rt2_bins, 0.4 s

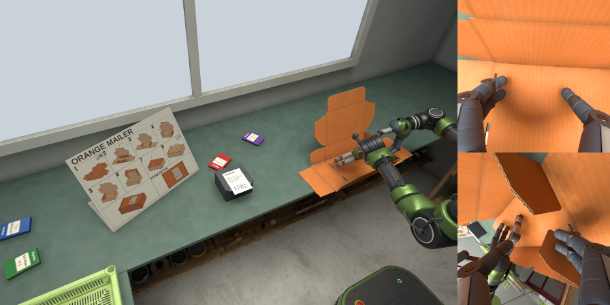R 532 -91 873, 5 66 -75, -45 -66 -61, 67, tips 0 -42 145, 12 41 147, -12 42 146. L 570 44 821, 51 4 -86, 0 -100 -5, 87, tips 0 53 145, 12 -50 147, -12 -52 145. Base. Camera 7 896 1685, 66 -31 -68, -43 -90 0

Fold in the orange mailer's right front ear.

0 108 149 120 128 107 177 122 128 128 128 128 128 128 128 127 128 128 128 128 128 128 128 86 128 128 128 128 128 128 128 128 128 128 128 128
